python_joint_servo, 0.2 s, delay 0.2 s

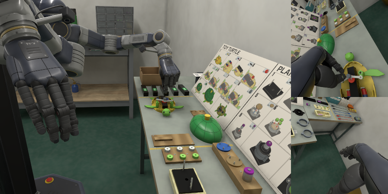R joints -31 81 55 105 -65 -97 -35, 494 -316 245, 0 0 -100, 89 -45 0, 96, tips 15 -12 123, 21 106 124, 4 106 125, -13 107 122, -28 104 102. L joints 59 73 -73 71 94 -74 -48, 557 306 89, 0 0 -100, -59 81 0, 0, tips 15 -40 124, 17 -54 126, 6 -44 65, -10 -43 56, -22 -42 50. Torso joints 495. Camera 755 -599 436, -28 88 -38, 95 32 3
right.servo_j([-0.549, 1.412, 0.961, 1.840, -1.132, -1.689, -0.604])
right.gripper.move(0.096)
right.move_thumb(0.015, -0.012, 0.123)
right.move_index(0.021, 0.106, 0.124)
right.move_middle(0.004, 0.106, 0.125)
right.move_ring(-0.013, 0.107, 0.122)
right.move_little(-0.028, 0.104, 0.102)
left.servo_j([1.027, 1.267, -1.272, 1.242, 1.648, -1.290, -0.830])
left.gripper.move(0.000)
left.move_thumb(0.015, -0.040, 0.124)
left.move_index(0.017, -0.054, 0.126)
left.move_middle(0.006, -0.044, 0.065)
left.move_ring(-0.010, -0.043, 0.056)
left.move_little(-0.022, -0.042, 0.050)
torso.move(0.495)

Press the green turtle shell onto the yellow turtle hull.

left.gripper.move(0.094)
left.move_thumb(0.016, 0.012, 0.123)
left.move_index(0.023, -0.105, 0.124)
left.move_middle(0.006, -0.100, 0.126)
left.move_ring(-0.010, -0.041, 0.063)
left.move_little(-0.021, -0.040, 0.057)
